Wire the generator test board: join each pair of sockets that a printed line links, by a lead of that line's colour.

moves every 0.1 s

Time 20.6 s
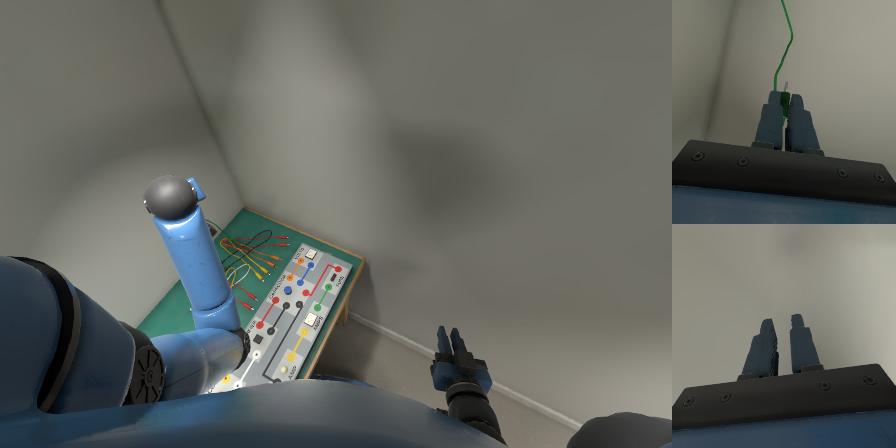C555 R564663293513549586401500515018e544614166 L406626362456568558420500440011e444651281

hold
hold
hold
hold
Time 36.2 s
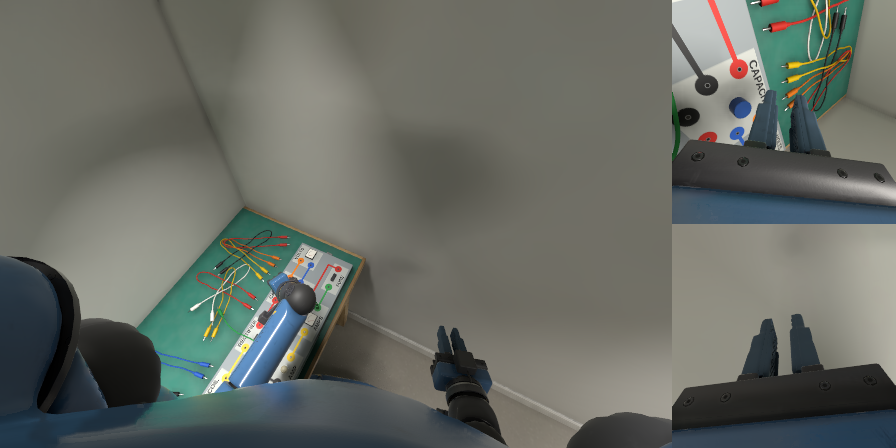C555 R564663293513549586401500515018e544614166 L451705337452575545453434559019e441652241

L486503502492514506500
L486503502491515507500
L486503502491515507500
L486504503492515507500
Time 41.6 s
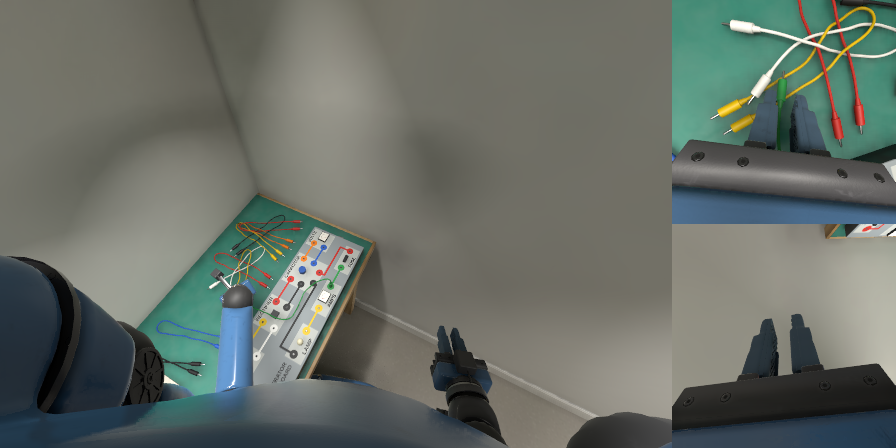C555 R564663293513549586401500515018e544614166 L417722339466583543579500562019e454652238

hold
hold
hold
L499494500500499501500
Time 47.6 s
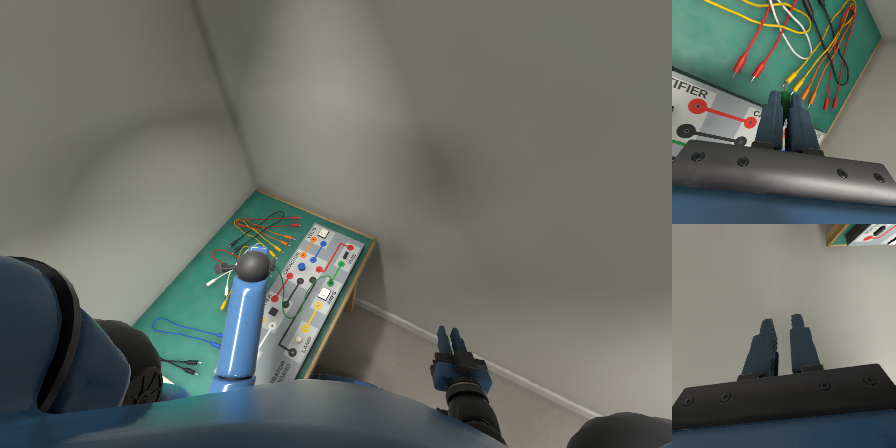C555 R564663293513549586401500515018e544615166 L443688350480584550505450587010e449653243

L521489505506486490500
L521490504506486491500
L521491504507486491500
L521493505507486490500
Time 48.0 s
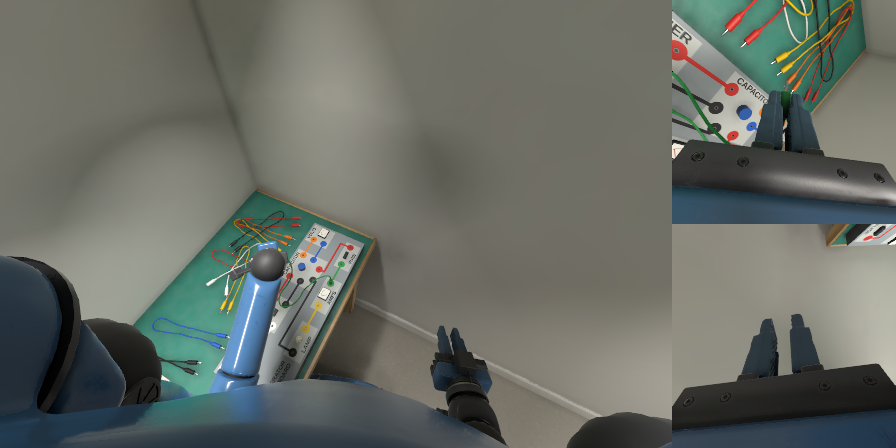C555 R564663293513549586401500515018e544615166 L453683352480582554479443579010e447653245

L521494505506486490500
L520495504506486490500
L521496504506486490500
L521497504507486490500
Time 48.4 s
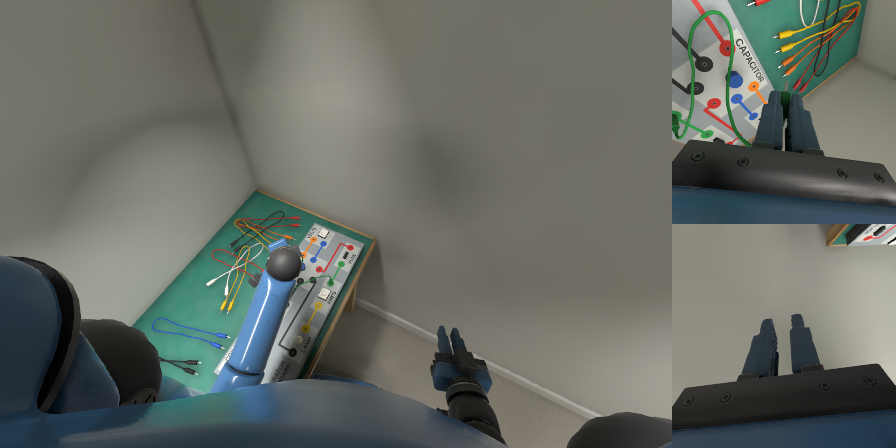C555 R564663293513549586401500515018e544615166 L462681354480580557455441567010e446654247

L521498504507486490500
L521499504506486489500
L521500504506486489500
L520502504506486490500
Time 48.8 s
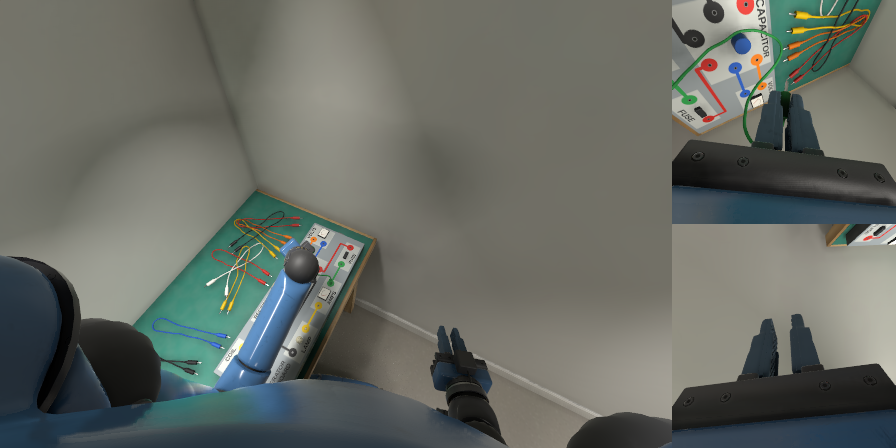C555 R564663293513549586401500515018e544615166 L471681356480577561433444548010e447654251

L520503504506486490500
L521503504506486489500
L521505503506486489500
L520506503506487490500
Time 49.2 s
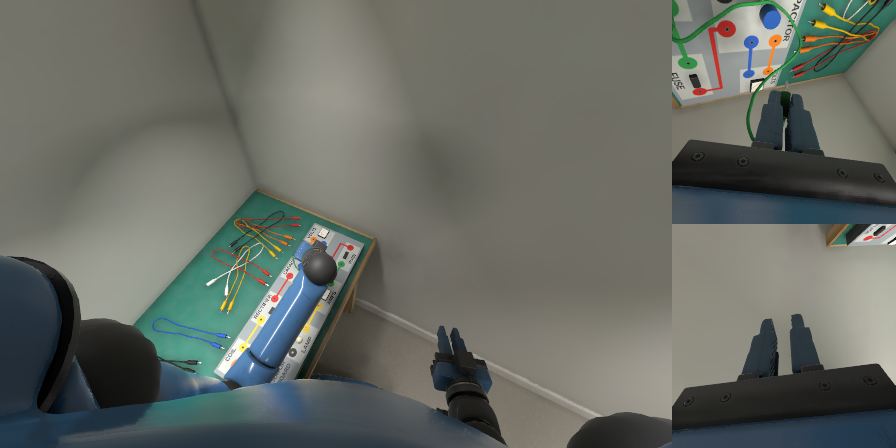C555 R564663293513549586401500515018e544615166 L480683358478574563416452527010e448654255

L520507503506487490500
L520508503506486489500
L520509503506486489500
L519510503506486490500
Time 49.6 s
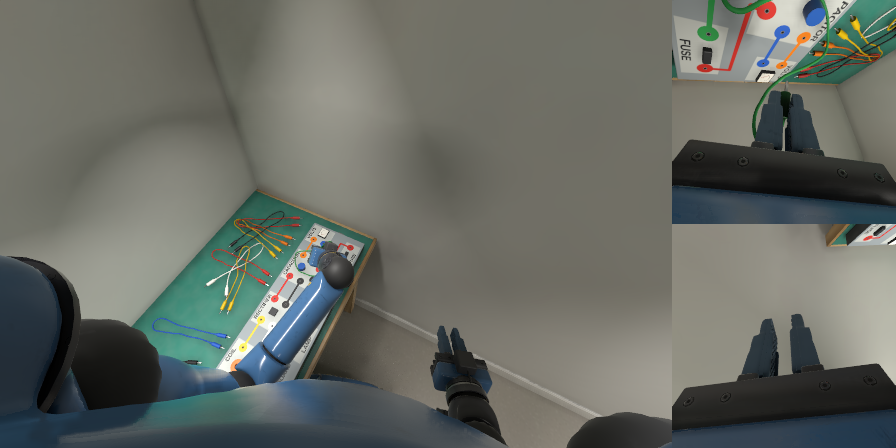C555 R564663293513549586401500515018e544615166 L489687359476572565406465504010e452654259

L519510503506486489500
L519512503506487489500
L519514503506487489500
L518515502506486489500
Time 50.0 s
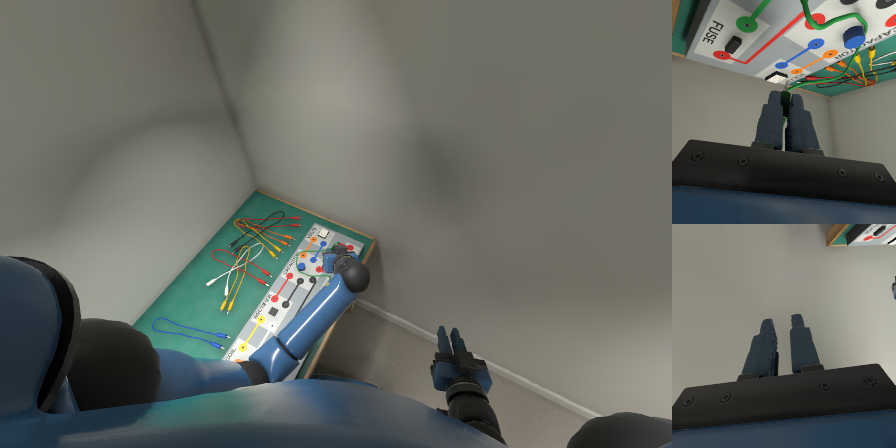C555 R564663293513549586401500515018e544615166 L497693361474570567404481481010e456654264

L518517502506487489500
L517519502506488490500
L514521502505489491500
L511521502504491492500
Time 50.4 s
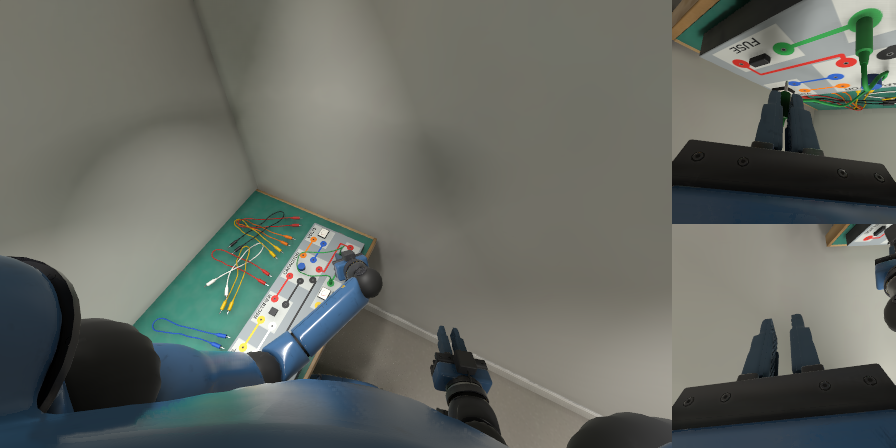C555 R564663293513549586401500515018e544615166 L504702362471568568407497463010e462653268

L506520500502495495500
L503517500
L500510499
L500503500500500500500
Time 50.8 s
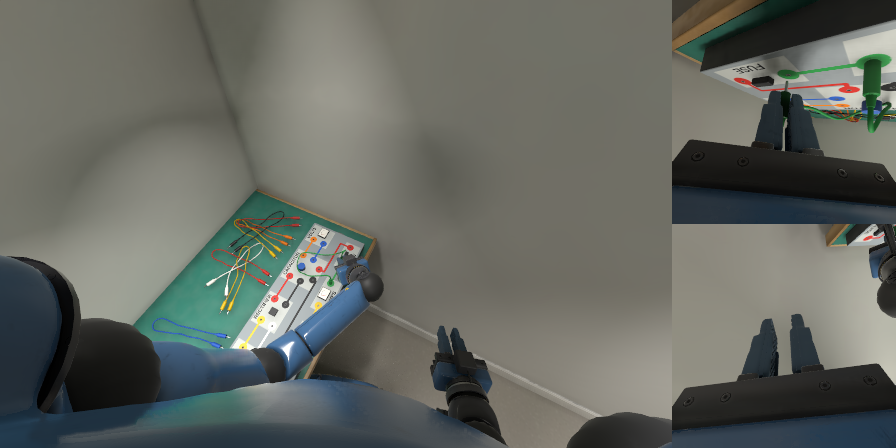C555 R564663293513549586401500515018e544615166 L505708362471568568408500461010e464652269

hold
hold
L500502499
L499505499
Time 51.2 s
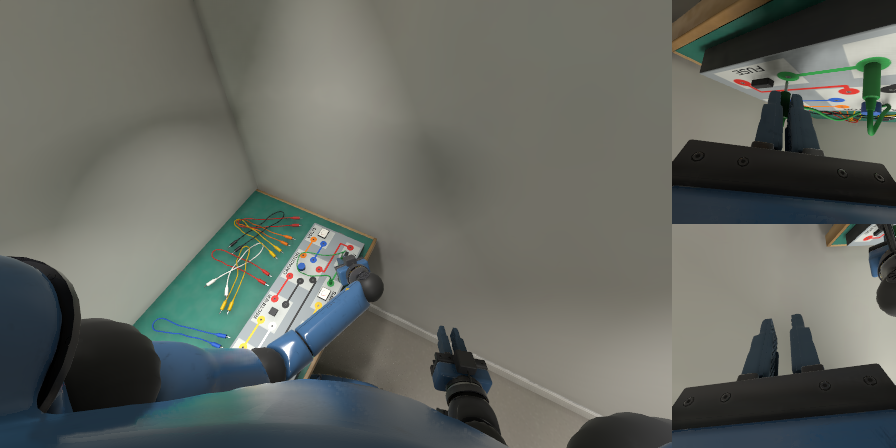C555 R564663293513549586401500515018e544615166 L505709362471568568408500461010e464652270

L499506500
L500505500
L501504500
L500504500499500500500
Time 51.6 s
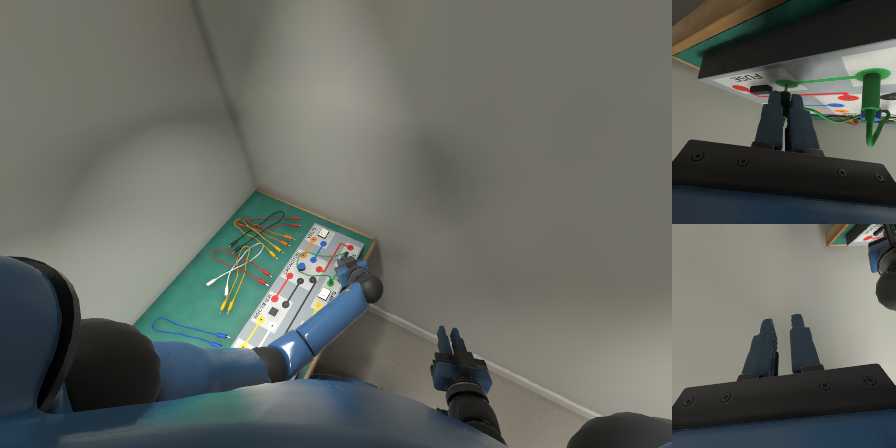C555 R564663293513549586401500515018e544615166 L505710362471567568408500461010e464652270

hold
R500500500
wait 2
L500508500
L500512500
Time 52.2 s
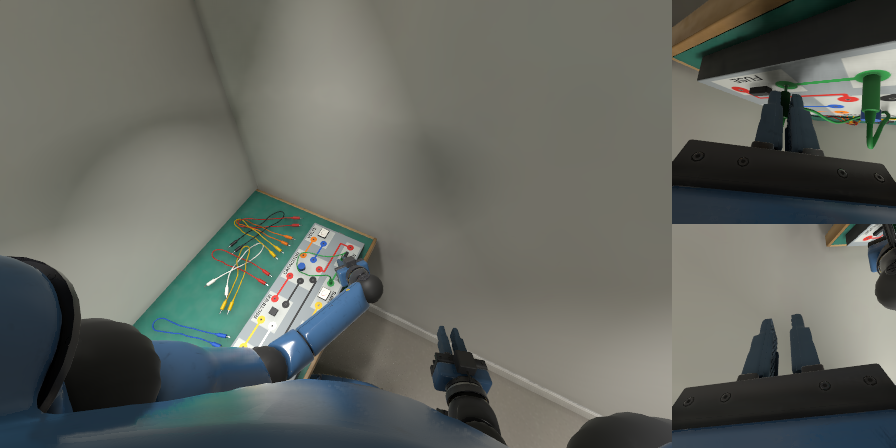C555 R564663293513549586401500515018e544614166 L505712362471568568408500460010e465652271

L500512500498500499500
L499513501496500498500
L499512501497500499500
L500509500499501500500
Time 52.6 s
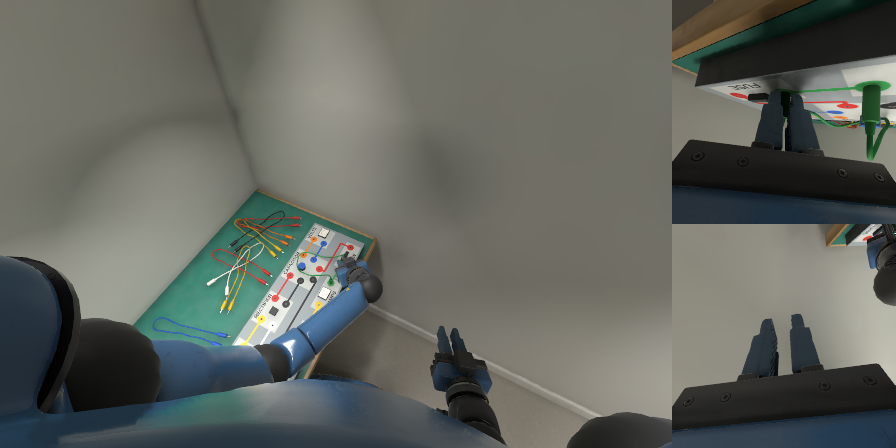C555 R564663294513548586401500515018e544615167 L505713363471568567408500460010e466652272

L500505500500501500500
L500502499
L500501499
hold
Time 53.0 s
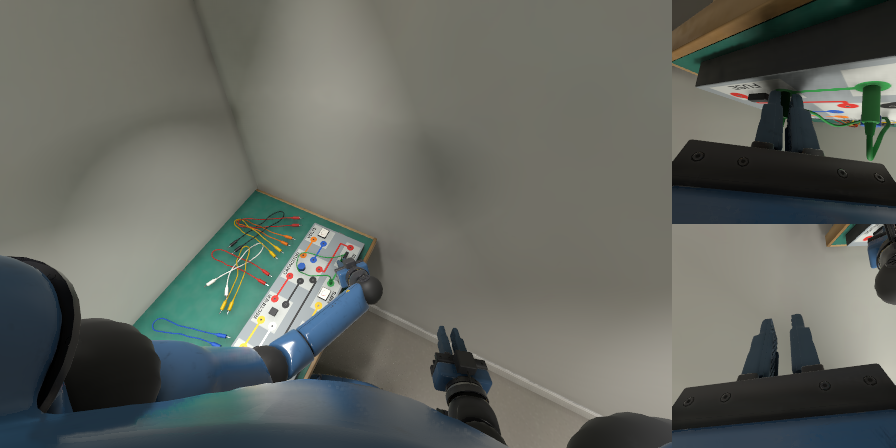C555 R564663293513549586401500515018e544614166 L505713362471568568408500460010e465652270

hold
L500499499500500500500
hold
hold
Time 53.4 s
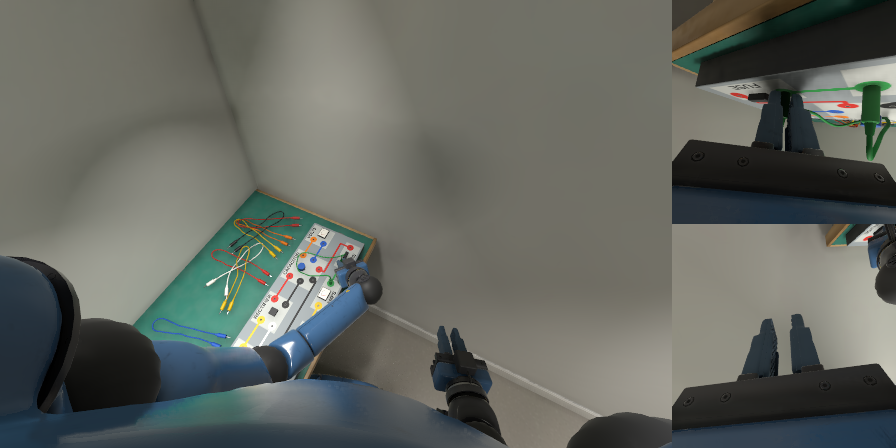C555 R564663293513549586401500515018e544614166 L505713362471568568408500461010e465652270

hold
L500499499500500500510
L500499499500500500508
hold
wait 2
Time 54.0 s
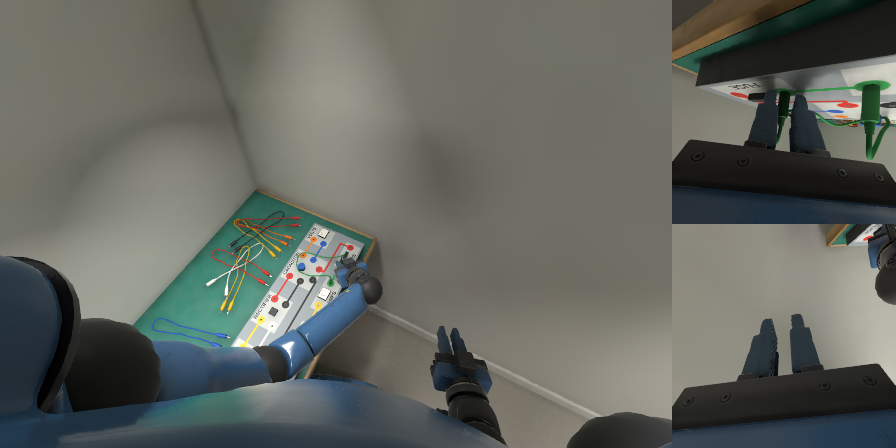C555 R564663293513549586401500515018e544614166 L505713362471568568408500461018e465652270

L500500500
L500500500
L502492496
L504482490499500500500
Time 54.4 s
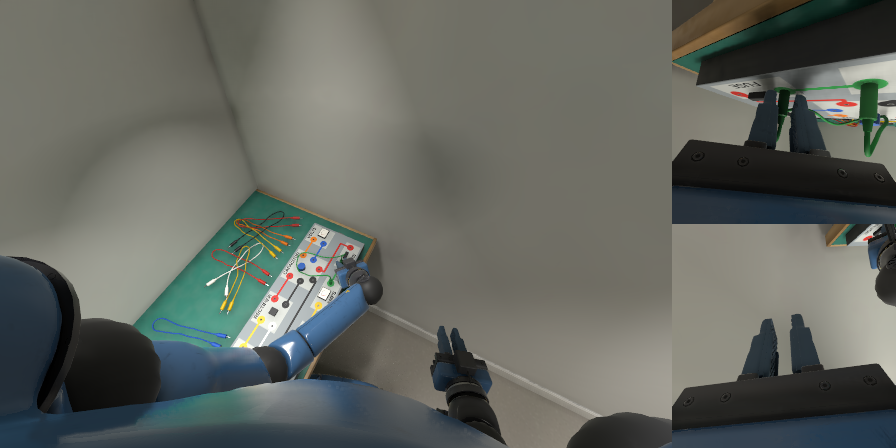C555 R564663293513549586401500515018e544614166 L506711361471568568408500461018e464652270

L501471485496500500500
L495463482493500501500
L486465480488501503500
L477472480484501503500
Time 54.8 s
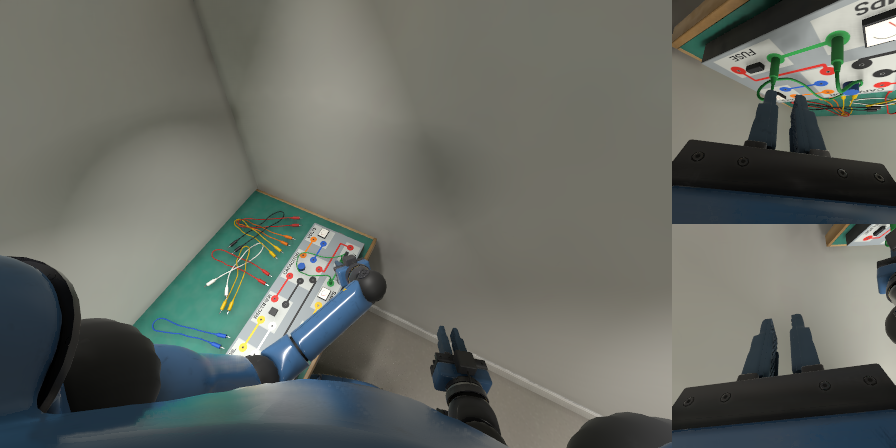C555 R564663293513549586401500515018e544614166 L503697353470574560408494462018e460653266

L471481482483502503500
L468488483482503503500
L466495485482503503500
L464499487482503502500
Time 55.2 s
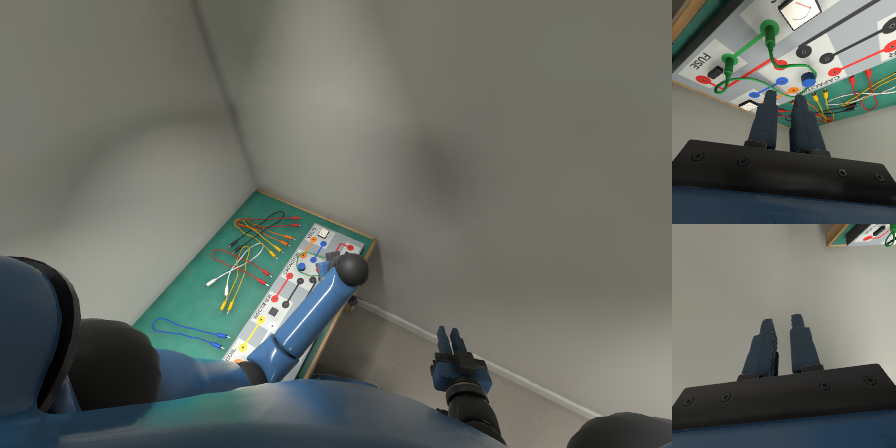C555 R564663293513549586401500515018e544614166 L490691346470586540407482469018e455654263

L463503489482504502500
L463507491482504501500
L463511494482504501500
L462513496483505500500
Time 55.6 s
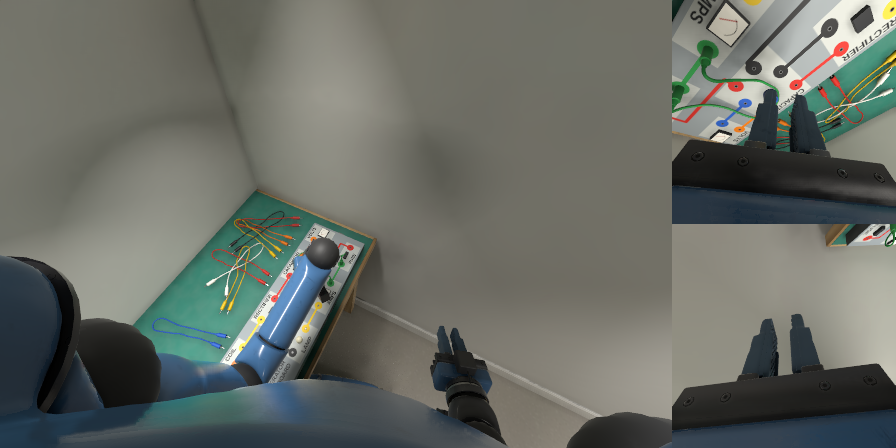C555 R564663293513549586401500515018e544614166 L474694342470594517405473482018e453654263

L462515497483505499500
L461516498483505499500
L461516498483505499500
L462516498483505498500
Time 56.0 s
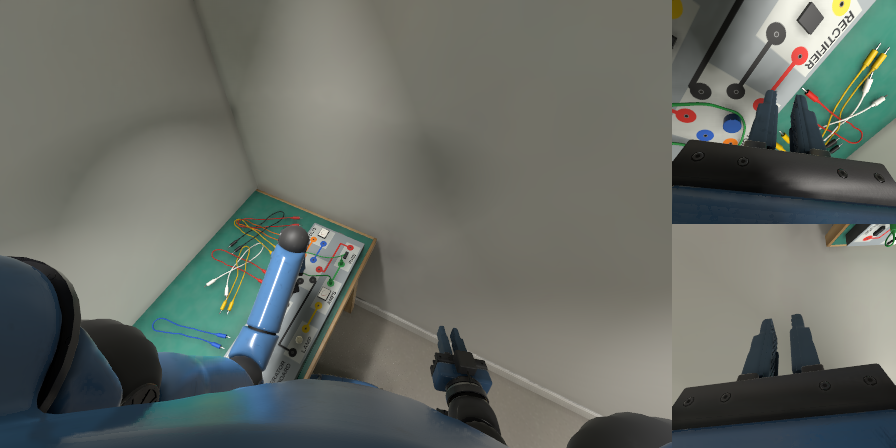C555 R564663293513549586401500515018e544614166 L456701340473596494404473496018e452654267

L461517499483505497500
L461517499483504496500
L461516498483504496500
L461516497484504495500
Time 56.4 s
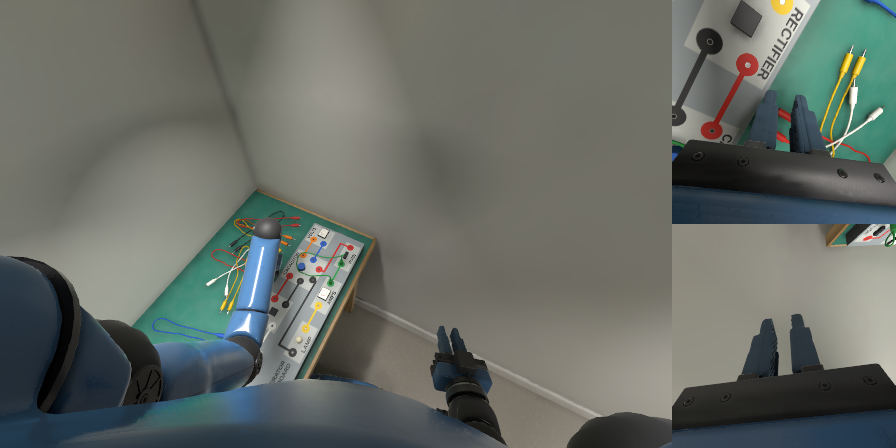C555 R564663293513549586401500515018e544614166 L439709339478593470402480509018e450652277

L462515497484504495500
L463513496484503495500
L467510496485502495500
L471508496487502495500
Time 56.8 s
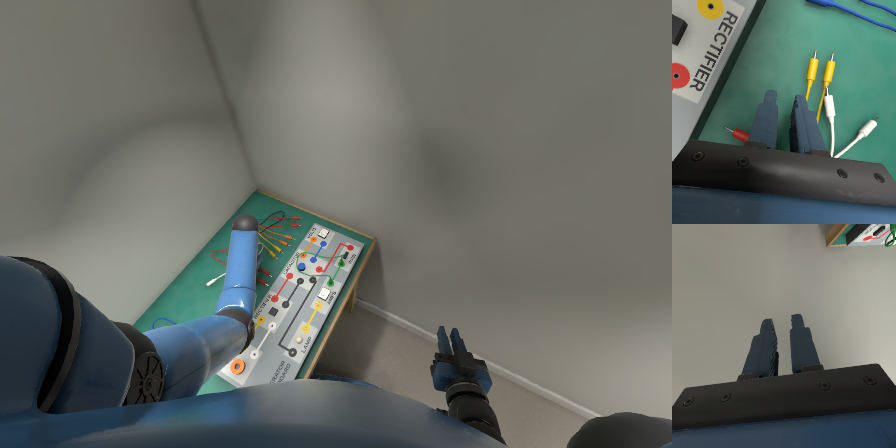C555 R564663293513549586401500515018e544614166 L423715337484585449402492517018e444648290

L477506496490502496500
L482504496492501497500
L489502498495500498500
hold
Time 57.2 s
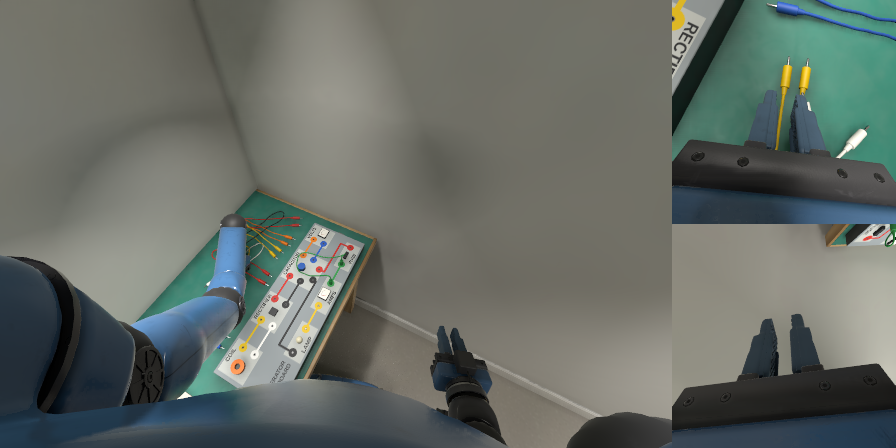C555 R564663293513549586401500515018e544614166 L415717336488578439402500519018e439643299

hold
hold
hold
L499506489496500501500
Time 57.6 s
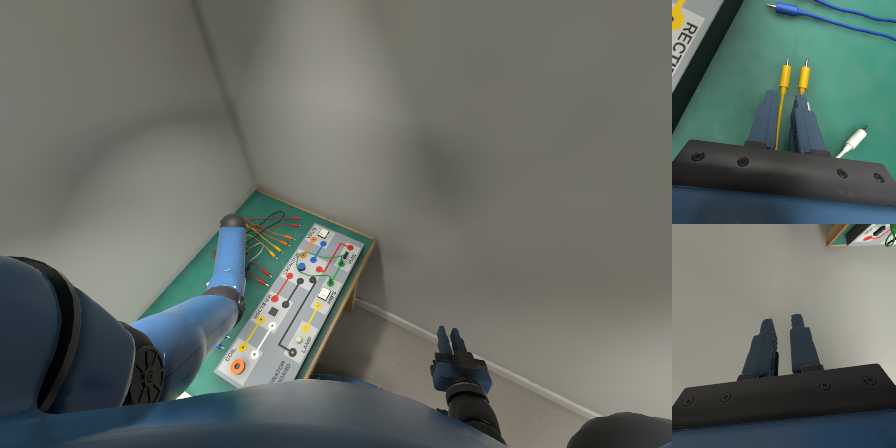C555 R564663293513549586401500515018e544614166 L415717336488578439402500519018e439643299

L498511479493500502500
L497512479495500501500
L497510484497500501500
L498507489
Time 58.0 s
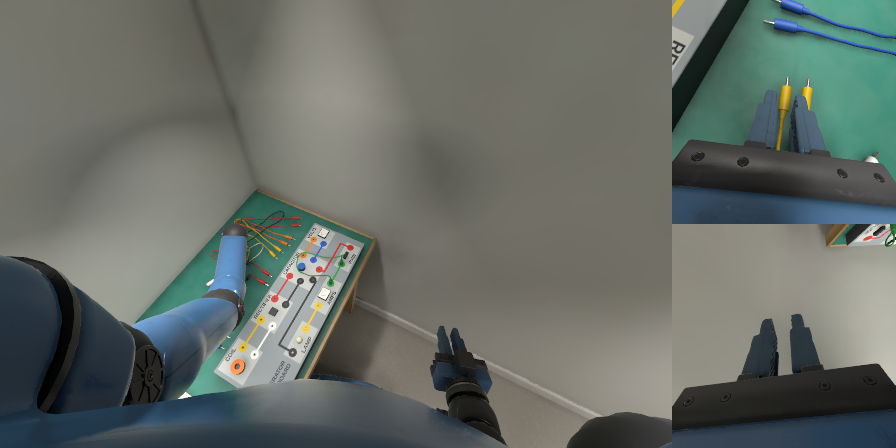C555 R564663293513549586401500515018e544614166 L414721328487574433402500519018e439644297

L499504493500500500500
L500502497
hold
L500501499500500500482
hold
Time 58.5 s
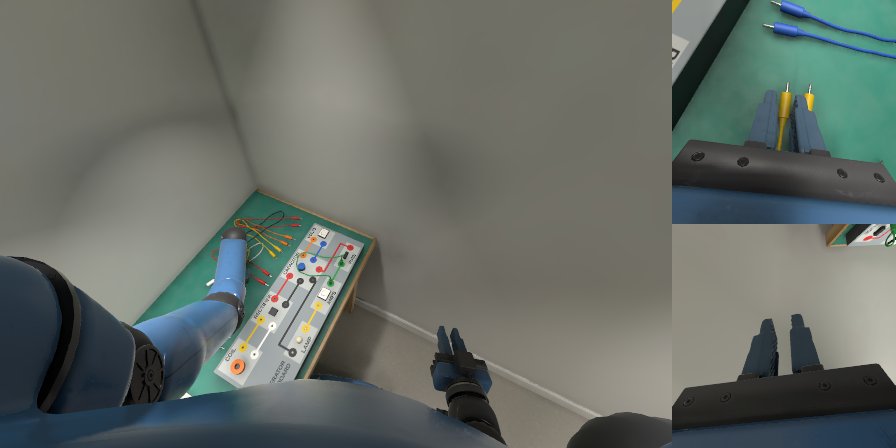C555 R564663293513549586401500515018e544614166 L413723326487573433402500519018e439645296

hold
hold
hold
hold
hold
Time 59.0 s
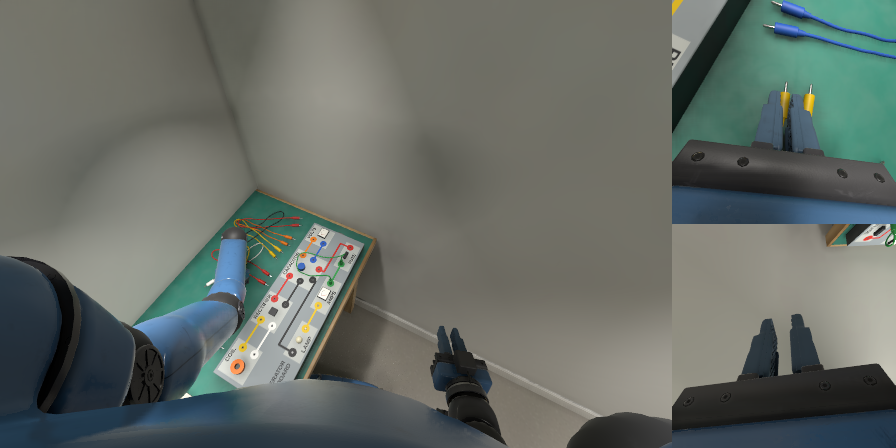C555 R564663293513549586401500515018e544614166 L413723326487573433402500519010e439645296

hold
L502494510
L503487519501500500500
L501484519507502501500
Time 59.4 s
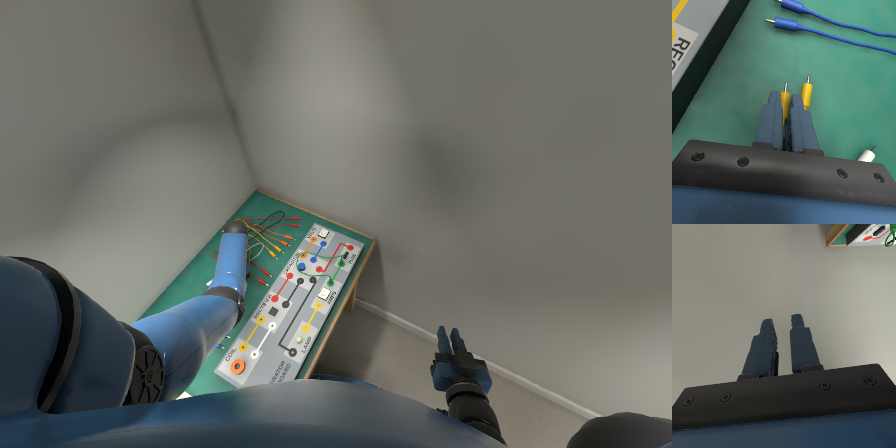C555 R564663293513549586401500515018e544614166 L414719331486574435402499519010e439643299

L498484512513504502500
L497481506516504502500
L496476504518502501500
L496474502519501500500
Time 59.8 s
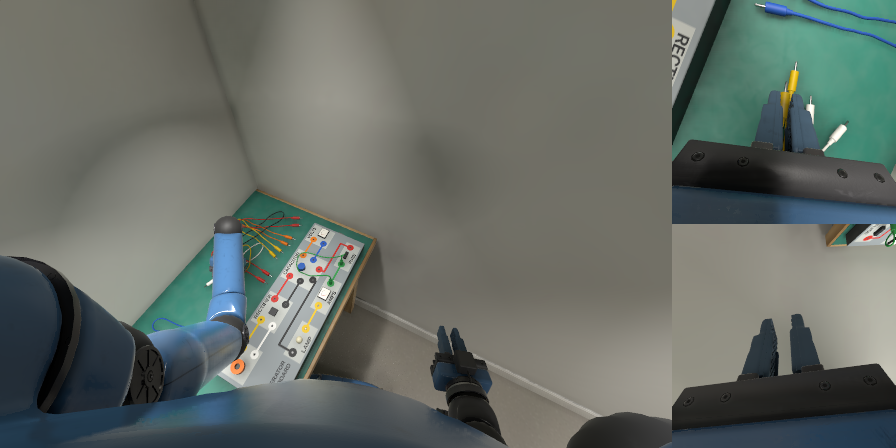C555 R564663293513549586401500515018e544614166 L413710335482588457403491522010e442649285

L497472501519500499500
L498471501518499498500
L499469501518499497500
L499467501518498496500
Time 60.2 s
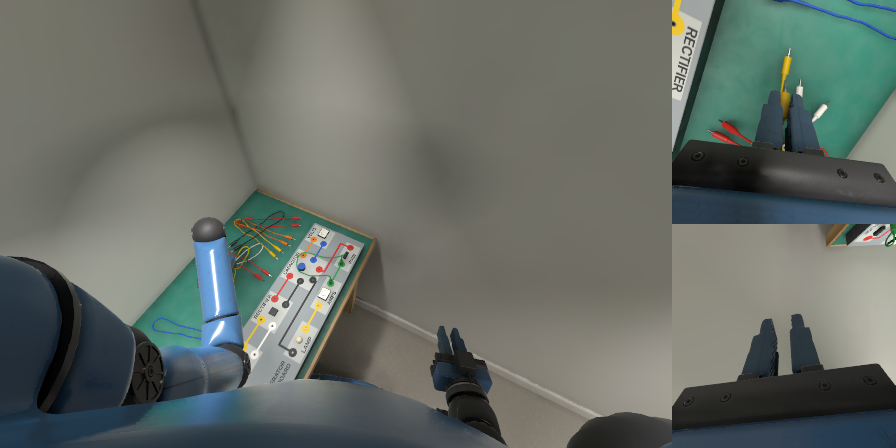C555 R564663293513549586401500515018e544614166 L412697335486598483402489519010e445653271

L499467500518497496500
L500467499517497495500
L501466499517498494500
L500466500517498493500
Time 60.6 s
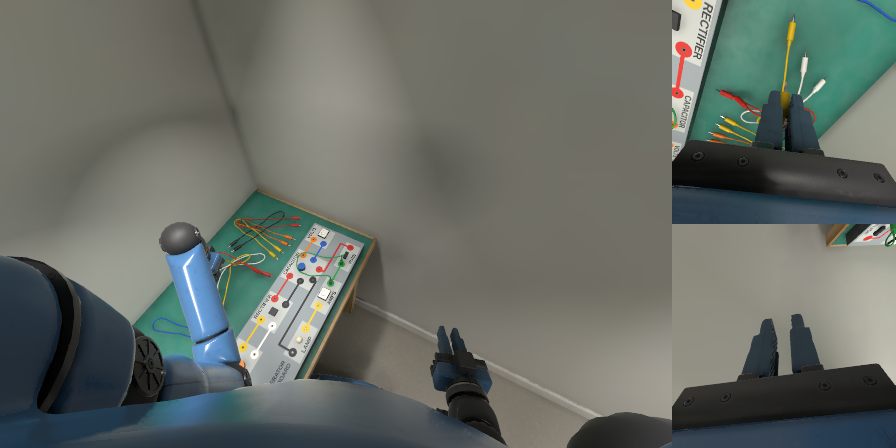C555 R564663293513549586401500515018e544614166 L412682335494599510401493512010e447654263

L500467500517497492500
L501468500517497492500
L501467500516498492500
L500466500516498491500
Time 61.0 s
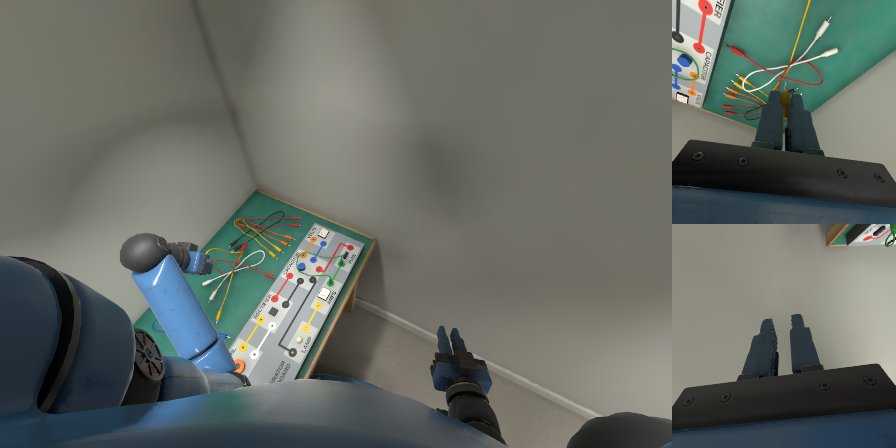C555 R564663293513549586401500515018e544614166 L412667335505594534400503508010e448654259

L500465500516498491500
L500465500517498491500
L500464501517498491500
L500462501516499491500
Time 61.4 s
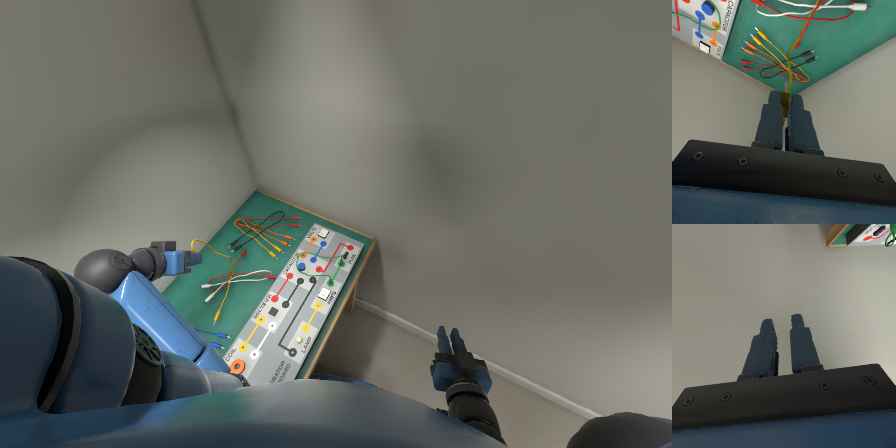C555 R564663293513549586401500515018e544614166 L412651335516581557401514507010e448654258

L500461501516499492500
L500459503517499492500
L500457506517500491500
L500455513517499492500
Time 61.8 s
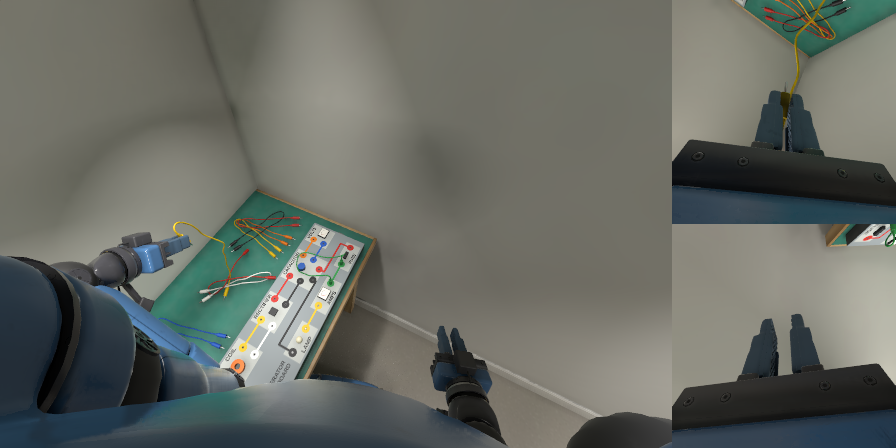C555 R564663293513549586401500515018e544614166 L412635336523564573403523510010e445654260

L501455521517499493500
L503458531516499493500
L504463540513499494500
L504469546508499496500
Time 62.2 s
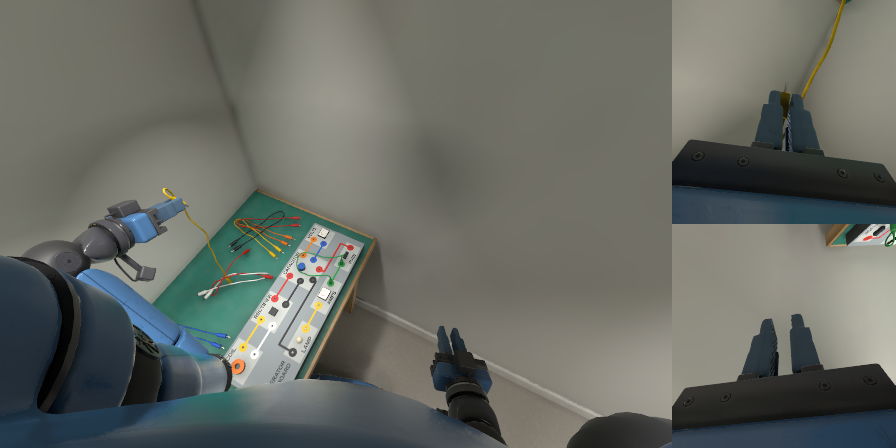C555 R564663293513549586401500515018e544614166 L413615352527542587406531515010e437653267

L504475548
L505478545501500499500
L505480540
L504483532
